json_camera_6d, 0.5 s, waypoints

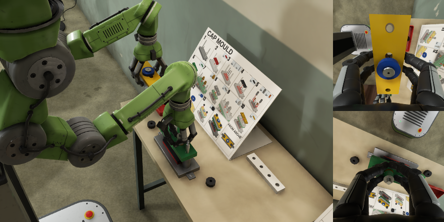R 35 91 1076, -1 73 69, -77 -44 45, 0, tips 18 -6 146, 18 7 146, -18 19 147, -18 -19 147. L -65 -119 1202, -2 73 68, 89 -30 35, 49, tips 18 33 146, 18 -32 146, -18 -32 146, -18 33 146. Base. Camera 920, 2 -73 -68
{"right": {"position": [0.035, 0.091, 1.076], "rotation": [-0.634, 0.523, -0.569, -0.773, -0.443, 0.454], "gripper": 0.000, "thumb": [0.018, -0.006, 0.146], "index": [0.018, 0.007, 0.146], "middle": [-0.018, 0.019, 0.147], "ring": [-0.018, -0.019, 0.147]}, "left": {"position": [-0.065, -0.119, 1.202], "rotation": [-0.456, -0.617, 0.641, 0.890, -0.297, 0.347], "gripper": 0.049, "thumb": [0.018, 0.033, 0.146], "index": [0.018, -0.032, 0.146], "middle": [-0.018, -0.032, 0.146], "ring": [-0.018, 0.033, 0.146]}, "base": [0.000, 0.000, 0.000]}

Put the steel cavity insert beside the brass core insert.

{"right": {"position": [0.034, 0.097, 1.081], "rotation": [-0.627, 0.525, -0.575, -0.778, -0.440, 0.447], "gripper": 0.023, "thumb": [0.018, -0.022, 0.147], "index": [0.018, 0.022, 0.147], "middle": [-0.018, 0.023, 0.147], "ring": [-0.018, -0.023, 0.147]}, "left": {"position": [-0.065, -0.121, 1.200], "rotation": [-0.456, -0.618, 0.641, 0.890, -0.298, 0.346], "gripper": 0.034, "thumb": [0.018, -0.003, 0.132], "index": [0.017, 0.016, 0.122], "middle": [-0.019, 0.016, 0.122], "ring": [-0.019, -0.015, 0.123]}, "base": [0.000, 0.000, 0.000]}
